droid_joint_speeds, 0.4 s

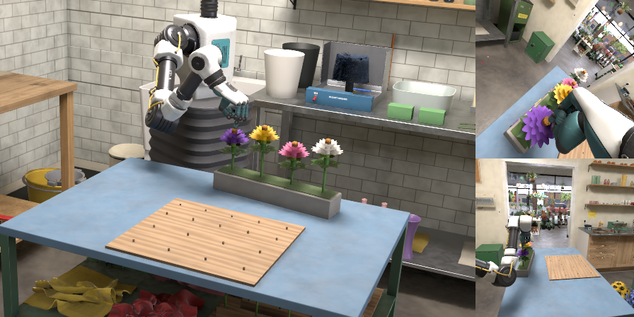R joints 38 30 113 55 -108 -10, 503 -282 1110, 2 1 -100, 81 59 2, 0, tips 21 44 80, 17 48 124, 6 44 74, -10 40 67, -22 39 60. Torso joints 391. Base. Camera 2078 -1654 1702, -71 63 -32, 65 76 6

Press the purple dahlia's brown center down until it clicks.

[0.25, 0.10, -0.01, 0.18, -0.18, 0.13, 1.00, 0.000, 0.000, 0.000, 0.001, 0.003, 0.002, 0.000, 0.000, 0.000, 0.000, 0.000, 0.000, 0.000, 0.000, 0.000, 0.001, 0.000, 0.000, 0.000]
